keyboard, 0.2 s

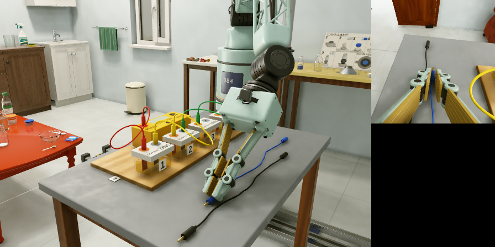R 67 358 609, -45 71 -55, -77 0 63, 12. Camera 388, 0 32 95, 100 0 0

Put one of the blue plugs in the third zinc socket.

> d1 r1 x12
